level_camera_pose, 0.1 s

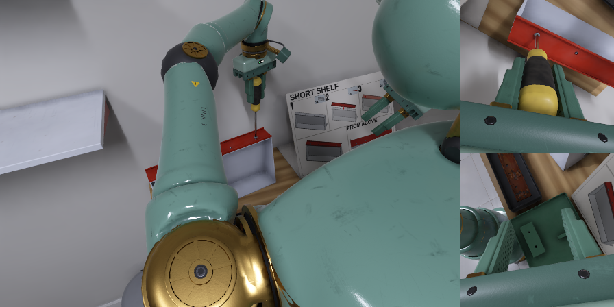R 342 428 580, -67 75 -3, -5 -1 100, 54. L 45 383 678, 1 100 -1, -79 0 -62, 29. Base. Camera 1568, -5 66 75, 100 7 0
R586607395433575497495499600054 L511596419501600499421500438029 B500500500

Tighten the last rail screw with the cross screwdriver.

L511594420501600499426500433000
